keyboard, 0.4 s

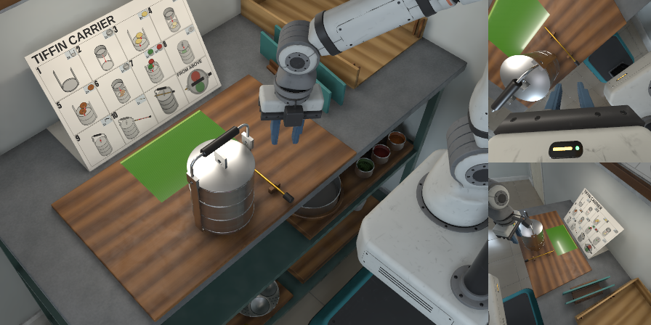R 78 862 742, -5 100 -1, 99 5 10, 30. Base. Camera 1105, 0 79 62, 100 0 0

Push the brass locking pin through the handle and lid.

> d12 f61 w1 q16 j1
